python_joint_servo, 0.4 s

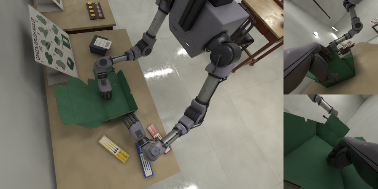R joints 19 -11 78 51 -83 -78, 515 5 794, 8 43 -90, 15 89 43, 0, tips 11 49 120, 20 48 125, 5 54 126, -11 51 122, -29 52 109. L joints 19 28 74 111 -95 -86, 471 229 877, 3 -73 -68, -3 68 -73, 54, tips 15 -12 124, 24 -81 125, 5 -82 125, -14 -82 122, -35 -82 110. Torso joints 454. Base. Camera 637 360 1718, -33 -27 -91, -86 48 17
right.servo_j([0.336, -0.184, 1.366, 0.893, -1.446, -1.360])
right.gripper.move(0.000)
right.move_thumb(0.011, 0.049, 0.120)
right.move_index(0.020, 0.048, 0.125)
right.move_middle(0.005, 0.054, 0.126)
right.move_ring(-0.011, 0.051, 0.122)
right.move_little(-0.029, 0.052, 0.109)
left.servo_j([0.325, 0.485, 1.295, 1.933, -1.662, -1.503])
left.gripper.move(0.054)
left.move_thumb(0.015, -0.012, 0.124)
left.move_index(0.024, -0.081, 0.125)
left.move_middle(0.005, -0.082, 0.125)
left.move_ring(-0.014, -0.082, 0.122)
left.move_little(-0.035, -0.082, 0.110)
torso.move(0.454)
base.move(0.000, 0.000, 0.000)

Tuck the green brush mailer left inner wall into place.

right.servo_j([0.335, -0.184, 1.340, 0.881, -1.434, -1.371])
right.move_thumb(0.019, 0.074, 0.107)
right.move_index(0.019, 0.032, 0.116)
right.move_middle(0.005, 0.041, 0.120)
right.move_ring(-0.012, 0.051, 0.122)
left.servo_j([0.347, 0.382, 1.343, 1.859, -1.672, -1.444])
left.gripper.move(0.080)
left.move_thumb(0.015, 0.000, 0.124)
left.move_index(0.025, -0.098, 0.124)
left.move_middle(0.005, -0.093, 0.125)
left.move_ring(-0.015, -0.094, 0.122)
left.move_little(-0.038, -0.092, 0.108)
torso.move(0.453)
